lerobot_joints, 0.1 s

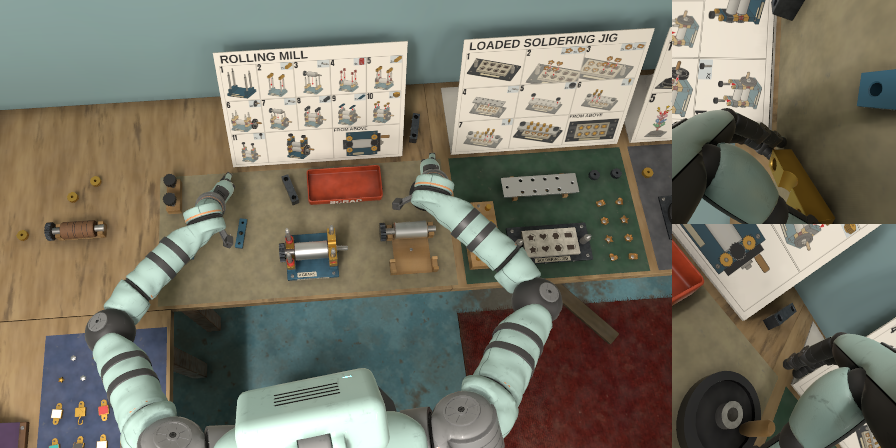R joints 58 53 -48 88 62 -89 73, 620 -293 72, -2 -21 -98, 99 -11 0, 81, tips 13 -10 103, 18 88 105, 3 89 105. L joints 58 44 -55 80 47 -61 28, 651 212 15, 27 38 -89, -82 58 0, 73, tips 13 4 105, 18 -85 106, 3 -79 105. Torso joints 227. Base. Camera 99 -22 1364, 32 -3 -95, -8 -100 1
{"right_j1.pos": 58.3, "right_j2.pos": 53.0, "right_j3.pos": -47.8, "right_j4.pos": 88.1, "right_j5.pos": 61.6, "right_j6.pos": -88.9, "right_j7.pos": 73.2, "right_grip.pos": 100, "right_thumb_x.pos": 12.8, "right_thumb_y.pos": -10.4, "right_thumb_z.pos": 102.9, "right_index_x.pos": 17.6, "right_index_y.pos": 87.7, "right_index_z.pos": 104.7, "right_middle_x.pos": 3.5, "right_middle_y.pos": 89.3, "right_middle_z.pos": 105.1, "left_j1.pos": 58.1, "left_j2.pos": 43.5, "left_j3.pos": -54.7, "left_j4.pos": 80.0, "left_j5.pos": 47.1, "left_j6.pos": -61.0, "left_j7.pos": 28.1, "left_grip.pos": 90, "left_thumb_x.pos": 13.0, "left_thumb_y.pos": 3.7, "left_thumb_z.pos": 104.6, "left_index_x.pos": 17.8, "left_index_y.pos": -84.7, "left_index_z.pos": 105.7, "left_middle_x.pos": 3.5, "left_middle_y.pos": -78.8, "left_middle_z.pos": 105.5, "t1.pos": 227.5, "forward.pos": 0.0, "left.pos": 0.0, "turn_left.pos": 0.0}

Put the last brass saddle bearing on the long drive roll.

{"right_j1.pos": 58.3, "right_j2.pos": 52.9, "right_j3.pos": -47.8, "right_j4.pos": 88.1, "right_j5.pos": 61.6, "right_j6.pos": -88.9, "right_j7.pos": 73.2, "right_grip.pos": 100, "right_thumb_x.pos": 13.0, "right_thumb_y.pos": -11.0, "right_thumb_z.pos": 102.7, "right_index_x.pos": 17.8, "right_index_y.pos": 89.4, "right_index_z.pos": 103.8, "right_middle_x.pos": 3.5, "right_middle_y.pos": 89.5, "right_middle_z.pos": 105.0, "left_j1.pos": 58.1, "left_j2.pos": 43.5, "left_j3.pos": -54.7, "left_j4.pos": 79.9, "left_j5.pos": 47.1, "left_j6.pos": -60.9, "left_j7.pos": 28.1, "left_grip.pos": 52, "left_thumb_x.pos": 14.0, "left_thumb_y.pos": -23.3, "left_thumb_z.pos": 104.6, "left_index_x.pos": 16.9, "left_index_y.pos": -69.7, "left_index_z.pos": 107.7, "left_middle_x.pos": 3.5, "left_middle_y.pos": -71.8, "left_middle_z.pos": 104.5, "t1.pos": 227.5, "forward.pos": -0.1, "left.pos": 0.0, "turn_left.pos": 0.0}
